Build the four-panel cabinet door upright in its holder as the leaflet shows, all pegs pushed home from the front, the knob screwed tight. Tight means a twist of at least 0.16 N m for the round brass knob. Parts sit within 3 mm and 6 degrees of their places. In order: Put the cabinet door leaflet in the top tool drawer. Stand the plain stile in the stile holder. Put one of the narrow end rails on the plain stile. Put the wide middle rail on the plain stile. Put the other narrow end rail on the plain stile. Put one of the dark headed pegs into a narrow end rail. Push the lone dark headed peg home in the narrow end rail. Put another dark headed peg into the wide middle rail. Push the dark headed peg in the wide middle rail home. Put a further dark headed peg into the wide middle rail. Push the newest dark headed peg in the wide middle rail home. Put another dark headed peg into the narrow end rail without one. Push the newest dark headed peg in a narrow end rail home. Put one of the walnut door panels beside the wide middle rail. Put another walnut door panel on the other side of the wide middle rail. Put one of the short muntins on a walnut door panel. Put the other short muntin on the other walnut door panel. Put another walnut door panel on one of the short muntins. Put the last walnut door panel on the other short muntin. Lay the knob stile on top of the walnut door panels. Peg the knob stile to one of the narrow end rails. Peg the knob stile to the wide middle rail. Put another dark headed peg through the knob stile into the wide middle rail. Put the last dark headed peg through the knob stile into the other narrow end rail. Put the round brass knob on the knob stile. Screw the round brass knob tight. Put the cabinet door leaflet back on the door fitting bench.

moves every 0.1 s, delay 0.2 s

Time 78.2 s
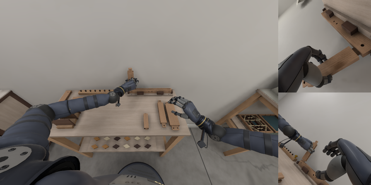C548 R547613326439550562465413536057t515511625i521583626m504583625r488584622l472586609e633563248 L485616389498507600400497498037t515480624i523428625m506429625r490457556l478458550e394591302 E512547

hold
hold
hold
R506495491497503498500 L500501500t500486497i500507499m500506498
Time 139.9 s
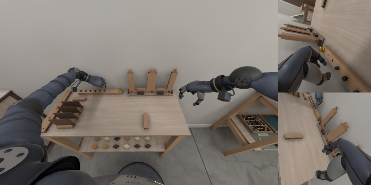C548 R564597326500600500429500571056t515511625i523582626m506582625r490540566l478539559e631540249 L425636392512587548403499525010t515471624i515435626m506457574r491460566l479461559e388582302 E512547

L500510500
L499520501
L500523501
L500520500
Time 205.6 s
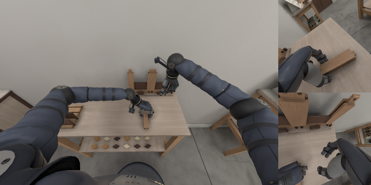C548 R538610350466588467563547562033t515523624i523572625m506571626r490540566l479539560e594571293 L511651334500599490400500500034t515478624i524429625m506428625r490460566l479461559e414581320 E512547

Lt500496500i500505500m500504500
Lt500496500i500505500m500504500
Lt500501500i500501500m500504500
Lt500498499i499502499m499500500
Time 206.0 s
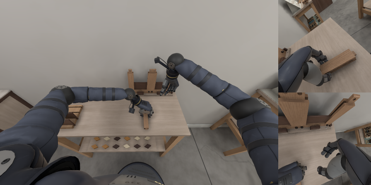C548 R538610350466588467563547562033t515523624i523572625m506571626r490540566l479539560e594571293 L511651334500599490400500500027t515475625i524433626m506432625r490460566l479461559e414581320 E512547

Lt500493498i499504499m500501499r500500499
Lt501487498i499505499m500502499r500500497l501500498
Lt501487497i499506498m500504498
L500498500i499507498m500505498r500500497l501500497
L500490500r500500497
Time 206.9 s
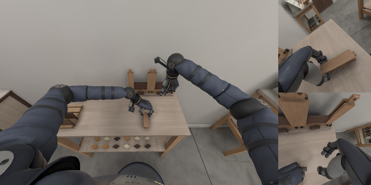C548 R538610350466588467563547562033t515523624i523572625m506571626r490540566l479539560e594571293 L511647334500600490400500500024t515473624i523434625m506433625r490460561l479461556e413578320 E512547

L510480512508482481500
L512481512508481479500r500499498l500499498e482529478
L513481512509480478500e487548469
L512481512510480478500e496560461
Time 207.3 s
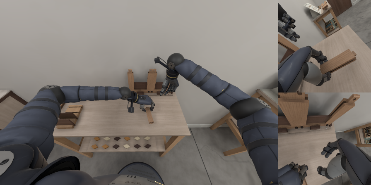C548 R538610350466588467562547562033t515523624i523572625m506571626r490540566l479539560e594571294 L515637339522597502405522480024t515473624i523434625m506433625r490459558l479461553e406578317 E512547

L512480512510480479500r500499499l500499499e507567455
L511483512508480481500e519568451
R500500500 L509486512507482483500e527560451
L507490510506486486500r499499499l500499499e528546458
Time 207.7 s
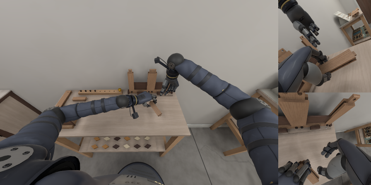C548 R538610350466588467563547562033t515523624i523572625m506571626r490540566l479539560e594571293 L522628344549584524426554460024t515473624i523434625m506434625r490459557l478460552e404602301 E512547

L505493507505490490500e525532467
L503497503503494495500e516518481
hold
hold
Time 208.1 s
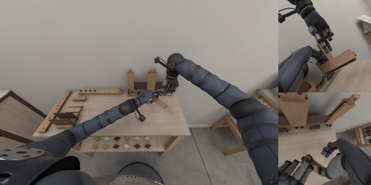C548 R538610350466588467563547562033t515523624i523572625m506571626r490540566l479539560e594571294 L526622350558569543450572452024t515473624i523434625m506433625r490458556l478458551e415623283 E512547

hold
R497508496499501501500 L501500500
R494516493499502502500
R493518492
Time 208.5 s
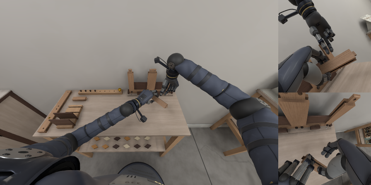C548 R538610350466588467563547562033t515523624i523572625m506571626r490540566l479539560e594571293 L526622350558569544451572452024t515473624i523434625m506433625r490458556l478458550e415623282 E512547

R494516493
R494516493
R494514494
R496508497
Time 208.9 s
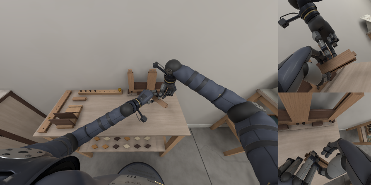C548 R535617347464587467563549560033t515523624i523572625m506571626r490540566l479539560e594576292 L526622350558569544451572452024t515473624i523434625m506433625r490458556l478458550e415623283 E512547

hold
R500500500
hold
Rt500505500i500497500m500495500
Rt500506500i500496500m500494500
Rm500494500
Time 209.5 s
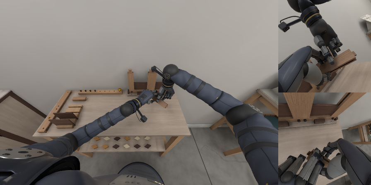C548 R533621346464587467563549560033t515523624i523572625m506571626r490540566l479539560e593578292 L526622350558569544451572452024t515473624i523434625m506433625r490458556l478458550e415623283 E512547

Rt500505500i500496501m500494500
Rt500504500i500496501m500494500
Rt500499500i500495500m500499499
Ri500493500
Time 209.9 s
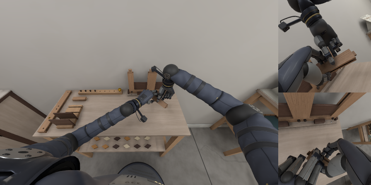C548 R533621346464587467563549560022t515529625i523567626m506564626r490540566l479539560e593578292 L526622350558569544451572452024t515473624i523434625m506433625r490458556l478458550e415623283 E512547

Rt500503499i500497499m500497499
Rt500509498i500497499m500494499r500500499l500500499
Rt501514497i499495498m499492498r500500497l500500497
Rt501516496i499493498m499492497l501500497 Lt502489498i500506499m499506498r500499500
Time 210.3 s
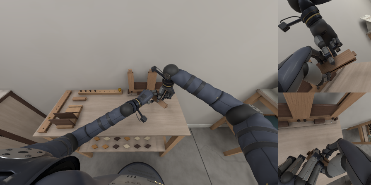C548 R533621346464587467563549560020t515528625i524563626m507563626r490540566l479539559e593578292 L526622350558569544451572452024t514473624i523434625m506433625r490458556l478458550e415623283 E512547

Rr500500497
Rt501514496r500500497l501501498
Rl500500498
Rr500500497l500500498
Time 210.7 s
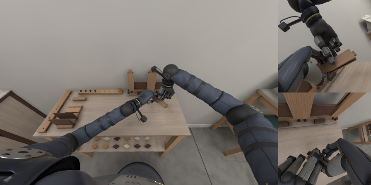C548 R533621346464587467563549560018t515530625i524563626m506563626r490540562l479540556e593578292 L526622350558569544451572452024t515474624i524435626m506434625r490457556l478458550e415623283 E512547

Rr500500497l500500498 Lt502491498i499504499m500504498
Lt501497500i500501500m500501500
Rr500501498l500501498 Lt500501500i500499500m500499500
Lt500502500i500498500m500498500
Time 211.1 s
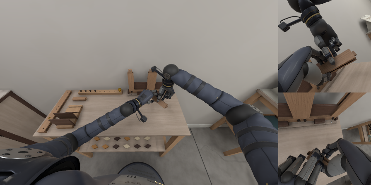C548 R533621346464587467563549560018t515530625i524563626m506563626r490540559l479540554e593578292 L526622350558569544451572452024t515474624i524435626m506434625r490457556l478458550e415623283 E512547

Lt500503500i500497500m500497500
Rm500492497r500501499l500501499 Lt500504500i500496500m500496500
Lt500507500i500491500m500492500r500502503l501501504
Lt500505500i500493500m500494500r500501503l500501503
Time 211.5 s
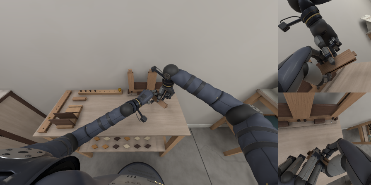C548 R533621346464587467563549560018t515530625i524563626m506563626r490541558l478541552e593578292 L526622350558569544451572452030t515477625i524432626m506431625r490457556l478458550e415623283 E512547

Rr499501499 Lr500502506l501502506
Lr500501504l500501502
Ll500500502
Lr500500502l500500502
